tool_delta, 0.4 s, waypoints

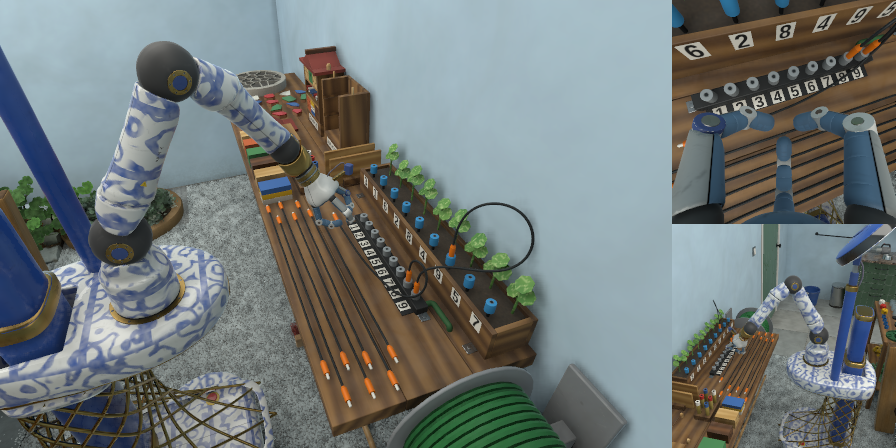R 9 632 840, 58 81 -9, -40 19 -90, 24, tips 0 -20 133, 17 10 133, -17 10 133. Base. Camera 750, -2 61 79, 100 3 0

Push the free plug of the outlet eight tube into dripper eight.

R453437478484475547500t500501500i500500500m500499499 B500500500
